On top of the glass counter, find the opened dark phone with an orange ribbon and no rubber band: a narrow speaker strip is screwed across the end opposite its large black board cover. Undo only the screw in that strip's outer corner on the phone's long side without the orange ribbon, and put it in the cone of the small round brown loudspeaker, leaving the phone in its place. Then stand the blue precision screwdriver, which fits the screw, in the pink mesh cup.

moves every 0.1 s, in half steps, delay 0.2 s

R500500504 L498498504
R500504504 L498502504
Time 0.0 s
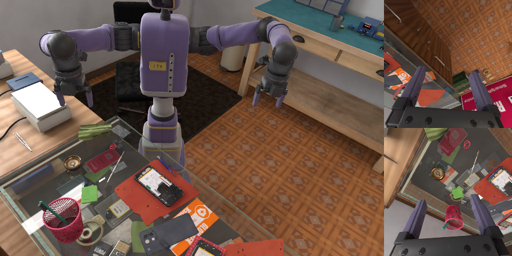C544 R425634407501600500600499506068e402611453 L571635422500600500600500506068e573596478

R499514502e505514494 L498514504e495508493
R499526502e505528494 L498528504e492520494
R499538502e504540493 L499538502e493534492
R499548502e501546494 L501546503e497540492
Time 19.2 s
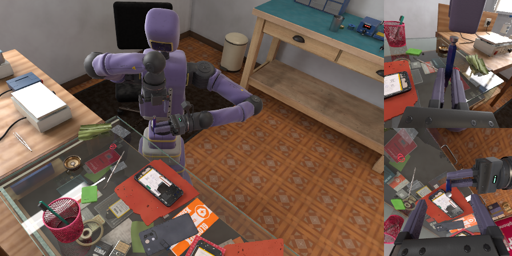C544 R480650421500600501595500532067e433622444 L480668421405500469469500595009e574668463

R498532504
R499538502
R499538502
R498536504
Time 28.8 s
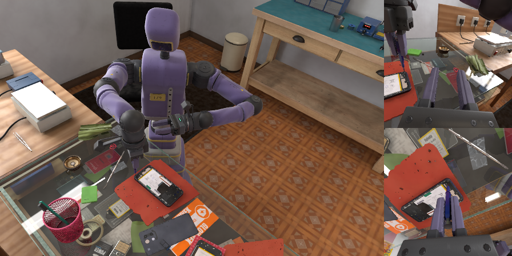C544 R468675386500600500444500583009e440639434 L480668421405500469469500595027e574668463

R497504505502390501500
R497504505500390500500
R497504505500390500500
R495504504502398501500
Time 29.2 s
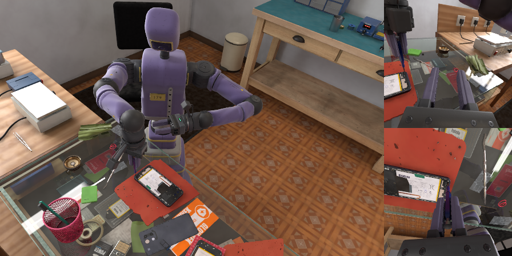C544 R468675387500600500403500525009e440639434 L480668421405500469469500595027e574668463

R498500504503436499500
R498496504500486500500
R497496505498542499500e506494501
R497496505498586499500
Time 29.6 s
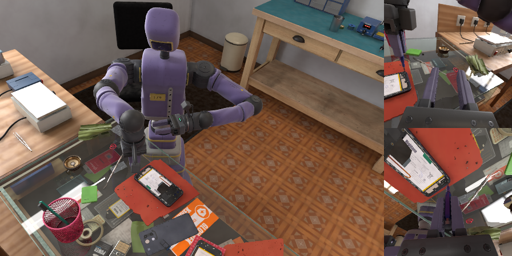C544 R468675386500600500405500468009e440641434 L480668421405500469469500595027e574668463

R499498506498604499500
R499500506498608499500
R497500505500610500500
R497500505500610500500e513498500
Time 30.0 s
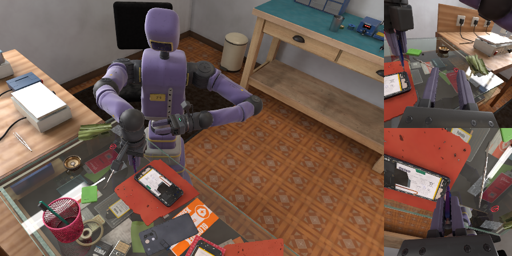C544 R468675386500600500405500530009e440639434 L480668421405500469469500595027e574668463

R499500506498608499500
R499498506498608499500
R497498505498608499500
R497500505500608500500e513498500
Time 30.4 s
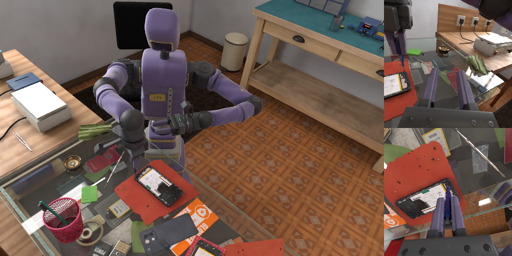C544 R468674386500600500468500595009e440639435 L480668421405500469469500595027e574668463

R497500505500608500500
R497500505498610499500
R497500505498610499500
R497500505498610499500
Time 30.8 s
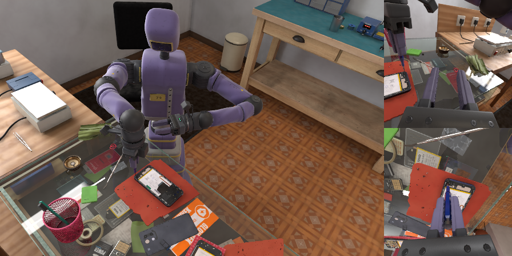C544 R468675386500600500539500592009e441638435 L480668421405500469469500595027e574668463

R497500505500608500500e516496499
R497500505500608500500
R499498506498610499500
R497500505498608499500
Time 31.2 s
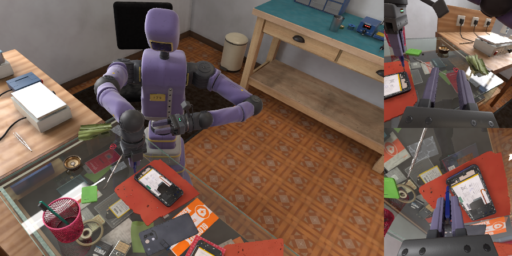C544 R468675386500600500597500523009e441637435 L480668421405500469469500595027e574668463

R497500505498608499500
R497500505498608499500
R496498507498608499500e509494500
R496498507498608499500
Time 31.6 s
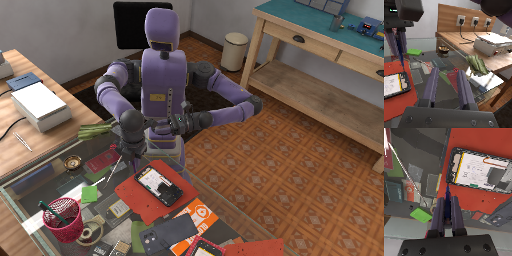C544 R468675386500600500583500444009e441637435 L480668421405500469469500595027e574668463

R499498506498610499500
R497500505498610499500
R497500505498608499500
R499500506498608499500
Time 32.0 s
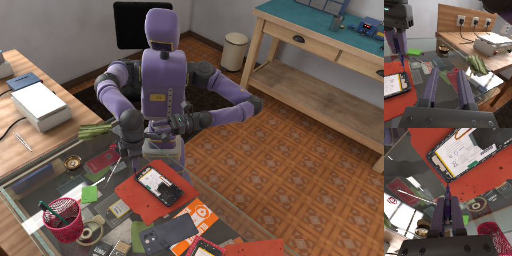C544 R468675386500600500515500401009e441635436 L480668421405500469469500595027e574668463

R499500506500608500500e515498501
R497500505500602500500
R497500505497564501500
R497502505
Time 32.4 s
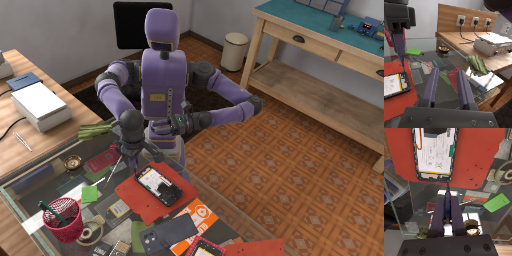C544 R468675386500600500439500421009e442634436 L480668421405500469469500595027e574668463

R497504505500502500500
R499506506
R499506506
hold
